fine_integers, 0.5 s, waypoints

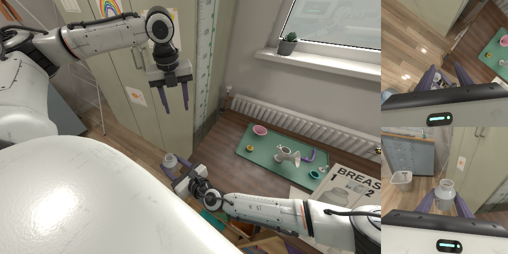R 310 303 106, 14 92 -36, 99 -15 0, 59. L 423 341 310, 12 0 -99, 75 -66 9, 60. Base. Head 38 46. Camera 134 50 627, 55 43 -72, 62 -79 0
30971,30261,10561,-16063,-13786,-11045,5881,42337,34143,30996,28133,12734,1741,6001,0,0,0,6642,8014

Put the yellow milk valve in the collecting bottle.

30894,30334,10582,-16067,-13781,-11059,4884,42219,34233,31023,28118,12727,1784,6001,2521,-369,-2861,6636,8013
